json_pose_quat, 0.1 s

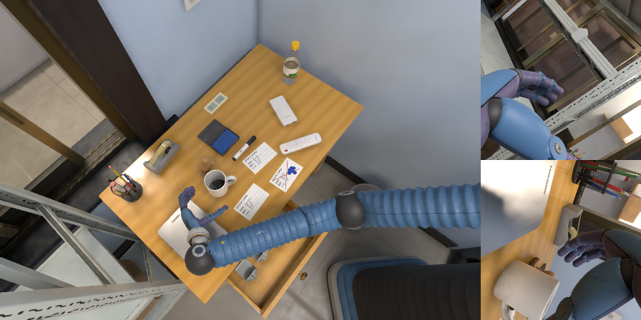R 831 -431 854, -46 -73 -50, 87 -49 -8, 115, tips 15 -23 140, 23 107 142, 6 107 142, -11 108 137. L 722 56 1136, 36 -92 17, -93 -36 4, 116, tips 15 27 139, 23 -111 142, 6 -111 142, -11 -111 137. Camera 698 -185 1788, 1 -38 -92, -100 8 -4
{"right": {"position": [0.831, -0.431, 0.854], "rotation": [0.220, 0.739, 0.454, -0.447], "gripper": 0.115, "thumb": [0.015, -0.023, 0.140], "index": [0.023, 0.107, 0.142], "middle": [0.006, 0.107, 0.142], "ring": [-0.011, 0.108, 0.137]}, "left": {"position": [0.722, 0.056, 1.136], "rotation": [0.442, 0.539, -0.351, 0.625], "gripper": 0.116, "thumb": [0.015, 0.027, 0.139], "index": [0.023, -0.111, 0.142], "middle": [0.006, -0.111, 0.142], "ring": [-0.011, -0.111, 0.137]}}

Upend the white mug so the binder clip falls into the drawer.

{"right": {"position": [0.829, -0.447, 0.840], "gripper": 0.110, "thumb": [0.015, -0.017, 0.141], "middle": [0.006, 0.105, 0.142], "ring": [-0.011, 0.106, 0.137]}}
